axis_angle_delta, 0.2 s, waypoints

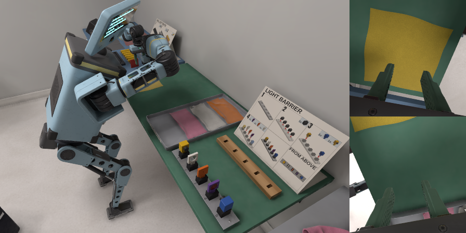R 421 40 186, 0 -1 -100, 100 0 0, 44. L 414 249 184, 1 0 -100, -100 -2 -1, 44. Base. Camera -5 -1138 830, 35 70 -62, 90 -45 0

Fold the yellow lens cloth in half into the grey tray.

right position: 0.0 0.0 0.0
left position: 0.0 0.0 0.0
base: 0.0 3.3 0.0
